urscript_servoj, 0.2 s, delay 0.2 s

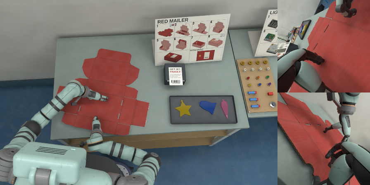R joints 33 19 -73 110 15 -98 102, 345 36 12, 16 4 -99, 95 26 17, 32, tips 14 8 91, 13 68 92, 5 37 62. L joints 36 21 -28 80 81 -77 -43, 506 75 13, 21 -1 -98, -3 100 -2, 81, tips 14 7 103, 17 -85 105, 3 -90 105. Torso joints 254. Base. Camera 67 -250 1395, 35 7 -93, 20 -98 1
servoj([0.5695, 0.3254, -1.2823, 1.9250, 0.2677, -1.7072, 1.7741]) # right
rq_move(155) # right
set_thumb([0.014, 0.008, 0.091]) # right
set_index([0.013, 0.068, 0.092]) # right
set_middle([0.005, 0.037, 0.062]) # right
servoj([0.6270, 0.3722, -0.4967, 1.3909, 1.4154, -1.3515, -0.7423]) # left
rq_move(0) # left
set_thumb([0.014, 0.007, 0.103]) # left
set_index([0.017, -0.085, 0.105]) # left
set_middle([0.003, -0.090, 0.105]) # left
set_torso([0.254])
set_base([0.000, 0.000, 0.0000])

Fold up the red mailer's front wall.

servoj([0.5754, 0.3242, -1.2618, 1.9378, 0.2852, -1.7227, 1.7607]) # right
rq_move(204) # right
set_thumb([0.011, 0.014, 0.088]) # right
set_index([0.013, 0.069, 0.092]) # right
servoj([0.6271, 0.3662, -0.5035, 1.3680, 1.4058, -1.3482, -0.7573]) # left
rq_move(41) # left
set_thumb([0.016, 0.005, 0.103]) # left
set_index([0.021, -0.073, 0.108]) # left
set_middle([0.003, -0.089, 0.105]) # left
set_base([0.000, 0.000, -0.0001])
